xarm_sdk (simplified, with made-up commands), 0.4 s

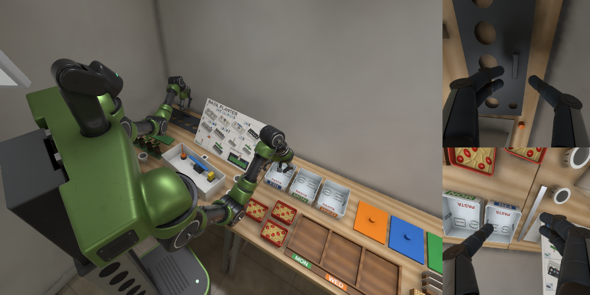R 620 -171 207, 10 16 -98, -63 77 7, 73, tips 0 -46 146, 12 45 147, -12 44 147. L 650 646 94, -1 3 -100, 96 27 0, 38, tips 0 28 145, 12 -27 147, -12 -27 146. Base. Camera 6 -490 976, 47 53 -71, 77 -64 2
right.set_servo_cartesian([620.3, -171.4, 207.2, 176.0, 10.2, -141.6])
right.set_gripper_position(493)
right.move_thumb(0.0, -45.7, 145.8)
right.move_index(11.5, 44.5, 146.8)
right.move_middle(-11.5, 44.5, 146.6)
left.set_servo_cartesian([650.5, 646.4, 94.4, -179.8, -1.8, 105.7])
left.set_gripper_position(259)
left.move_thumb(0.0, 28.3, 145.2)
left.move_index(11.5, -27.2, 146.6)
left.move_middle(-11.5, -27.3, 146.2)
base.move(0.0, 0.0, 0.0)

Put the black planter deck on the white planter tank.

right.set_servo_cartesian([619.8, -171.8, 206.6, 176.0, 10.2, -141.6])
right.set_gripper_position(496)
right.move_thumb(0.0, -46.0, 145.8)
right.move_index(11.5, 44.9, 146.8)
right.move_middle(-11.5, 44.8, 146.6)
left.set_servo_cartesian([650.9, 643.9, 91.0, -179.9, 0.0, 107.5])
left.move_thumb(0.0, 28.0, 145.7)
left.move_index(11.5, -27.5, 146.7)
left.move_middle(-11.5, -27.7, 146.3)
base.move(0.0, -0.1, 0.0)
